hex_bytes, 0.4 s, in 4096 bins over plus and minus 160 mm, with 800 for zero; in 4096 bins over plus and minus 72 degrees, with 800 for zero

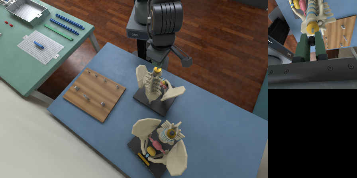R 61 437 305, -1 100 0, -58 0 -82, 14. Base. Camera 868, -7 91 41, 100 7 0

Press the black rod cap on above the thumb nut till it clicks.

7F780A8A7800800800FFF800800800
